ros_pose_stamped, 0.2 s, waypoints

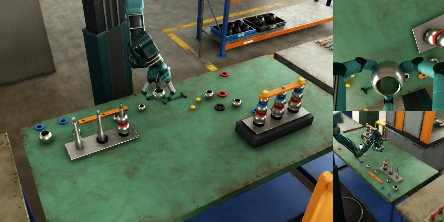R 436 -270 980, -1 -1 -100, -99 -15 1, 47, tips 0 -32 144, 28 16 139, -27 16 139. Base. Camera 1148 -1167 1806, -47 63 -62, 80 60 0
pose: {position: {x: 0.4359, y: -0.2699, z: 0.9802}, orientation: {x: 0.759, y: -0.651, z: -0.001, w: 0.007}}
gripper: {position: 0.0471}
thumb: {thumb_x: 0.0000, thumb_y: -0.0320, thumb_z: 0.1437}
index: {index_x: 0.0276, index_y: 0.0159, index_z: 0.1388}
middle: {middle_x: -0.0275, middle_y: 0.0159, middle_z: 0.1387}
base: {forward: 0.0000, left: 0.0000, turn_left: 0.000}

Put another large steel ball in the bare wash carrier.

pose: {position: {x: 0.4164, y: -0.3190, z: 0.9992}, orientation: {x: 0.721, y: -0.693, z: -0.001, w: 0.007}}
gripper: {position: 0.0322}
thumb: {thumb_x: 0.0000, thumb_y: -0.0231, thumb_z: 0.1397}
index: {index_x: 0.0166, index_y: 0.0089, index_z: 0.1338}
middle: {middle_x: -0.0165, middle_y: 0.0099, middle_z: 0.1336}
base: {forward: -0.0001, left: 0.0000, turn_left: 0.000}
